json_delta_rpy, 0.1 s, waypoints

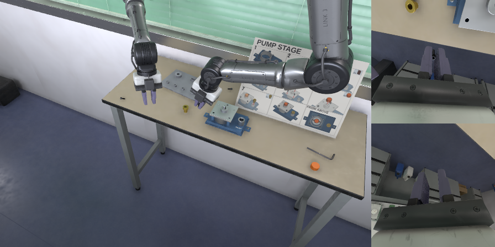R 163 -128 150, 21 18 -96, -84 54 -8, 20. L 36 16 133, 1 -29 -96, -12 95 -29, 9. Base. Camera 624 460 798, -51 -45 -73, -66 75 0

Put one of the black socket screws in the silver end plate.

{"right": {"position": {"x": 0.9, "y": 1.0, "z": -1.6}, "rotation": {"roll": -0.1, "pitch": 0.1, "yaw": -0.2}}, "left": {"position": {"x": -28.5, "y": 14.8, "z": -14.9}, "rotation": {"roll": 7.6, "pitch": 3.2, "yaw": 19.2}, "grip": 0.00}, "base": {"forward": 0.1, "left": 0.0, "turn_left": 0.1}}
